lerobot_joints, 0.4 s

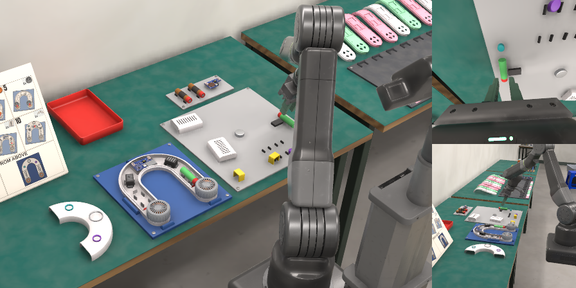R joints 38 42 79 17 44 133, 513 -376 49, 34 -1 -94, 3 100 0, 22. Torso joints 355. Base. Camera -643 893 1259, 59 -51 -62, -62 -78 6
{"j1.pos": 38.1, "j2.pos": 42.0, "j3.pos": 78.6, "j4.pos": 17.2, "j5.pos": 44.3, "j6.pos": 132.6, "grip.pos": 20, "t1.pos": 354.5, "forward.pos": 0.0, "left.pos": 0.0, "turn_left.pos": 0.0}

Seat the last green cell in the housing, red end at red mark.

{"j1.pos": 38.1, "j2.pos": 44.2, "j3.pos": 79.4, "j4.pos": 18.2, "j5.pos": 41.4, "j6.pos": 131.2, "grip.pos": 20, "t1.pos": 354.6, "forward.pos": 0.0, "left.pos": 0.1, "turn_left.pos": 0.0}
